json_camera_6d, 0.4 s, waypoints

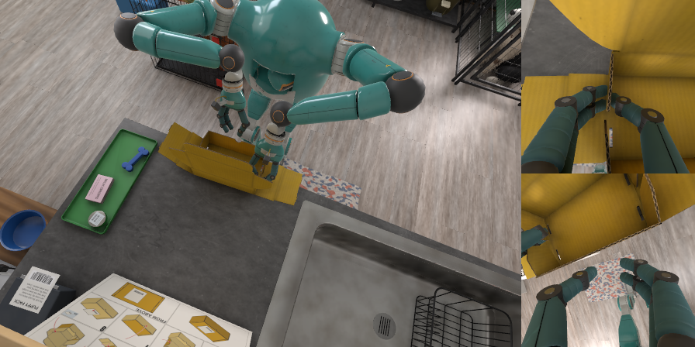R -89 -148 892, -4 73 68, -79 -44 42, 32, tips 0 -24 145, 12 24 147, -12 24 146. L -4 20 867, -28 80 53, -93 -36 4, 0, tips 0 7 144, 12 -6 146, -12 -7 146. Base. Camera 829, 8 -39 -92
{"right": {"position": [-0.089, -0.148, 0.892], "rotation": [-0.607, 0.525, -0.597, -0.794, -0.437, 0.423], "gripper": 0.032, "thumb": [0.000, -0.024, 0.145], "index": [0.012, 0.024, 0.147], "middle": [-0.012, 0.024, 0.146]}, "left": {"position": [-0.004, 0.020, 0.867], "rotation": [-0.222, 0.479, -0.849, -0.933, -0.356, 0.043], "gripper": 0.000, "thumb": [0.000, 0.007, 0.144], "index": [0.012, -0.006, 0.146], "middle": [-0.012, -0.007, 0.146]}, "base": [0.000, 0.000, 0.000]}

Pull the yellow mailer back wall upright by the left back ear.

{"right": {"position": [-0.073, -0.113, 0.898], "rotation": [-0.610, 0.527, -0.592, -0.792, -0.436, 0.428], "gripper": 0.032, "thumb": [0.000, -0.024, 0.145], "index": [0.012, 0.024, 0.147], "middle": [-0.012, 0.025, 0.147]}, "left": {"position": [-0.004, 0.022, 0.869], "rotation": [-0.224, 0.485, -0.846, -0.935, -0.352, 0.046], "gripper": 0.000, "thumb": [0.000, -0.021, 0.126], "index": [0.012, 0.017, 0.133], "middle": [-0.012, 0.015, 0.134]}, "base": [0.000, 0.000, 0.000]}
